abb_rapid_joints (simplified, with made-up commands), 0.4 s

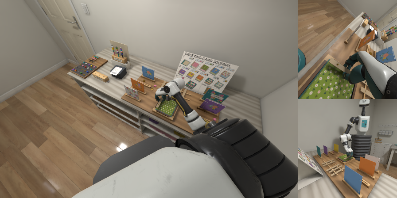R joints 2 27 108 43 -81 -28, 412 -303 86, -9 -7 -99, 78 61 -12, 13, tips 14 32 124, 24 61 124, 6 60 125, -10 43 56, -22 41 51. Torso joints 441. Base. Head -25 55. Camera 56 -35 733, 52 -24 -82, -42 -91 0
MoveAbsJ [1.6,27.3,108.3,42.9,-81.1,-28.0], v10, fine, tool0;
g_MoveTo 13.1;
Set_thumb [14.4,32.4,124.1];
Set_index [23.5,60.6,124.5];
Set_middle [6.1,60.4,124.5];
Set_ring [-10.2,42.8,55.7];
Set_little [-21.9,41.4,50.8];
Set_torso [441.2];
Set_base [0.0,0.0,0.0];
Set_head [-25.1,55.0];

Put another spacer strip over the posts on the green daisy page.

MoveAbsJ [1.5,26.5,106.7,42.5,-79.8,-29.4], v30, fine, tool0;
g_MoveTo 0.0;
Set_thumb [16.5,48.4,119.1];
Set_index [22.5,54.4,123.0];
Set_middle [5.7,53.2,121.3];
Set_ring [-10.6,42.2,56.0];
Set_little [-21.5,41.4,50.9];
